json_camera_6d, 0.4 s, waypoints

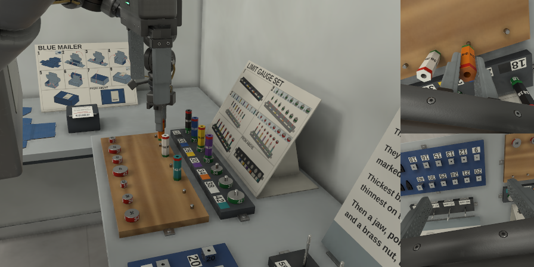R -74 -74 530, -3 91 41, -40 -39 83, 110. L -124 -25 1175, -3 91 41, 25 -39 88, 20. Base. Camera 540, 3 -91 -41
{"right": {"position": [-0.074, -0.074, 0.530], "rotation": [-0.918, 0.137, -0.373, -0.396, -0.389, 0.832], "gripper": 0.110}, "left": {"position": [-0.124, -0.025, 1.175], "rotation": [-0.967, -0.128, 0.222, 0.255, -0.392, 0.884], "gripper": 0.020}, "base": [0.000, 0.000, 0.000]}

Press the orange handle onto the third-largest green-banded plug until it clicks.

{"right": {"position": [-0.074, -0.073, 0.529], "rotation": [-0.918, 0.138, -0.373, -0.396, -0.390, 0.831], "gripper": 0.110}, "left": {"position": [-0.063, -0.037, 1.106], "rotation": [-0.909, -0.199, 0.367, 0.416, -0.367, 0.832], "gripper": 0.000}, "base": [0.000, 0.000, 0.000]}
